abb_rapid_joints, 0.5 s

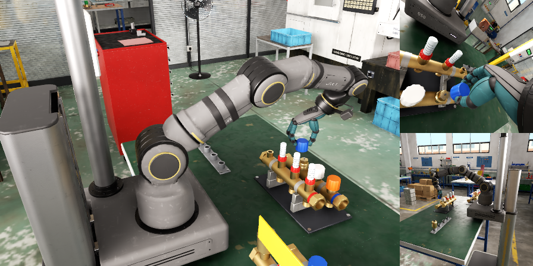R joints 8 54 22 56 9 99 -135, 500 82 145, 0 0 -100, -80 60 0, 27, tips 12 17 104, 20 57 105, 6 57 105. Torso joints 591. Base. Camera -75 -594 620, 32 83 -46, 93 -37 -4
MoveAbsJ [7.9,53.5,21.5,56.1,8.8,98.9,-134.6], vmax, fine, tool0;
g_MoveTo 27.2;
Set_thumb [12.3,17.5,104.3];
Set_index [20.4,57.2,105.3];
Set_middle [5.5,57.3,105.3];
Set_torso [590.7];
Set_base [0.0,0.0,0.0];

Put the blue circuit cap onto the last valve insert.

MoveAbsJ [8.4,55.3,21.0,54.1,5.9,101.7,-139.6], vmax, fine, tool0;
g_MoveTo 12.2;
Set_thumb [13.9,38.3,98.4];
Set_index [18.7,47.3,102.4];
Set_middle [5.1,47.1,101.8];
Set_base [-0.1,-0.1,0.0];
